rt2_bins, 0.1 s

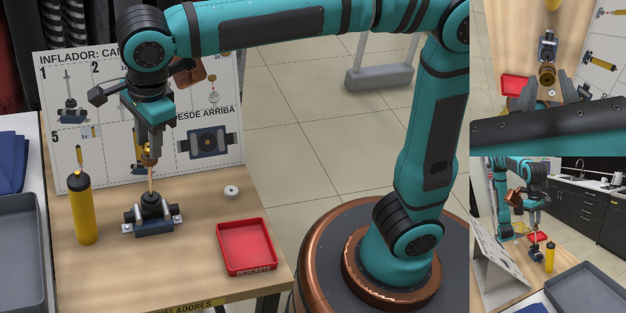R 668 135 1000, 0 0 -100, 58 -82 0, 34. Camera 588 946 1742, -7 -73 -69, -100 3 6

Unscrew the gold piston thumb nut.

0 128 128 128 128 128 128 254
